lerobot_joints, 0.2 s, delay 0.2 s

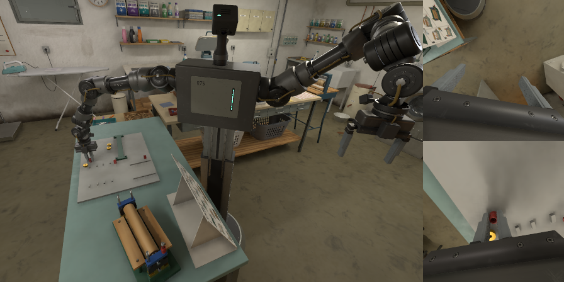R joints 30 83 -122 60 2 24 68, 97 -786 851, 0 0 -100, -45 89 0, 15. L joints -16 136 18 105 -71 40 126, 427 486 1357, 0 0 -100, 0 100 0, 110. Torso joints 917. Base. Camera 978 153 1668, -84 -16 -52, -21 98 5
{"right_j1.pos": 29.9, "right_j2.pos": 82.7, "right_j3.pos": -121.8, "right_j4.pos": 59.7, "right_j5.pos": 1.6, "right_j6.pos": 24.1, "right_j7.pos": 67.8, "right_grip.pos": 14, "left_j1.pos": -16.5, "left_j2.pos": 135.9, "left_j3.pos": 17.8, "left_j4.pos": 105.0, "left_j5.pos": -71.4, "left_j6.pos": 40.4, "left_j7.pos": 126.1, "left_grip.pos": 100, "t1.pos": 916.7, "forward.pos": 0.0, "left.pos": 0.0, "turn_left.pos": 0.0}

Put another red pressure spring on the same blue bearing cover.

{"right_j1.pos": 33.0, "right_j2.pos": 85.4, "right_j3.pos": -121.2, "right_j4.pos": 63.1, "right_j5.pos": -2.2, "right_j6.pos": 23.1, "right_j7.pos": 64.9, "right_grip.pos": 6, "left_j1.pos": -16.5, "left_j2.pos": 135.8, "left_j3.pos": 17.7, "left_j4.pos": 105.0, "left_j5.pos": -71.4, "left_j6.pos": 40.4, "left_j7.pos": 126.1, "left_grip.pos": 100, "t1.pos": 916.8, "forward.pos": 0.1, "left.pos": 0.0, "turn_left.pos": 0.0}
